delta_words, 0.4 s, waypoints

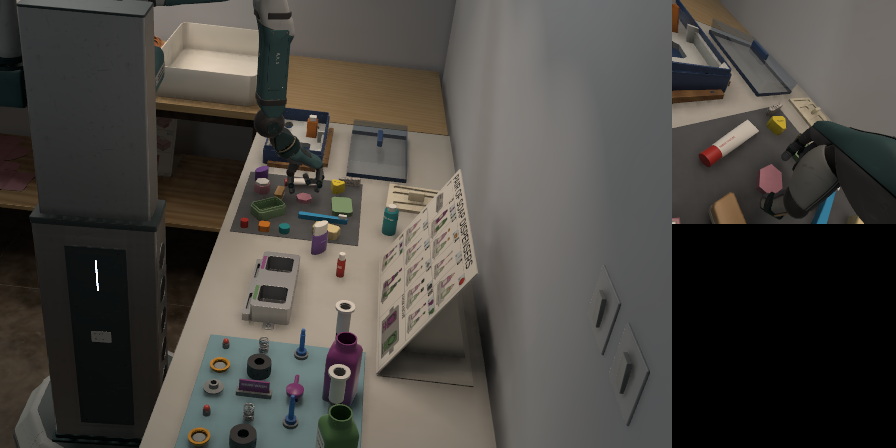R 10 988 1843, -2 100 7, 96 1 26, 34, tips 15 13 124, 15 81 125, 6 44 74. Base. Camera 1026, 5 51 86, 100 -10 0

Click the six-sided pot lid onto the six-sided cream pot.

R right 1 down 16 tipright 1 close 8t500506500i500495500m500500500 B500500500
